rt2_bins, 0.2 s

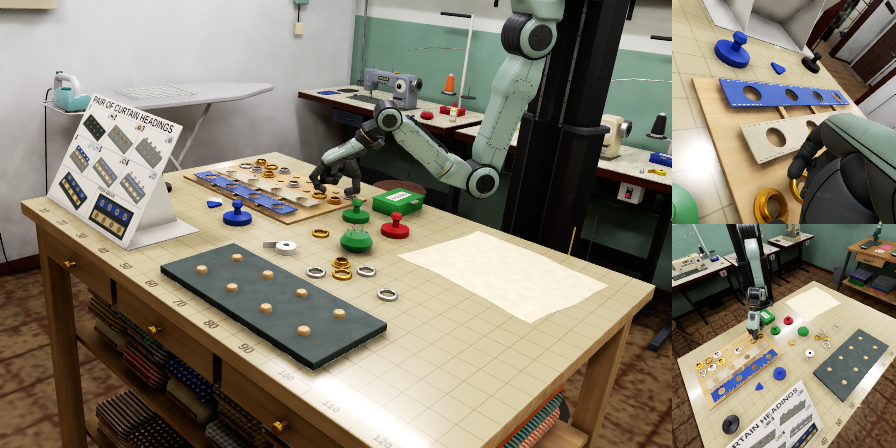R 547 -158 33, 0 0 -100, 80 -59 0, 29, tips 22 22 129, 22 90 131, 8 52 89, -13 48 80. Base. Camera 1356 1239 595, -47 -80 -37, -87 48 7

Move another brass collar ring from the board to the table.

0 128 128 112 128 128 128 189 128 128 128 128 128 128 128 128 128 128 128 128 128 128 128
